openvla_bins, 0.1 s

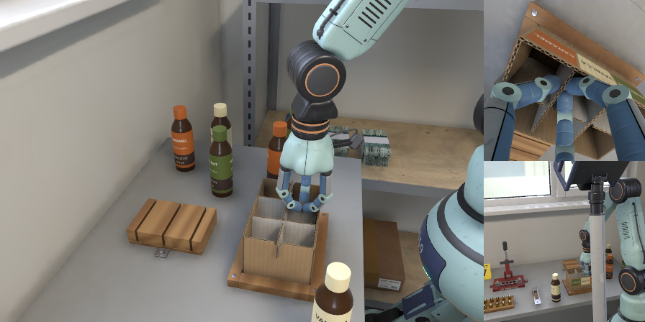R 111 77 718, 2 83 55, -22 54 -81, 7, tips 0 -14 147, 8 6 145, -9 6 146. Base. Camera 1399, -1 -84 -54

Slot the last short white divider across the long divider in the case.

128 128 128 128 128 128 15 128 128 128 128 128 128 128 128 128 128 128 128
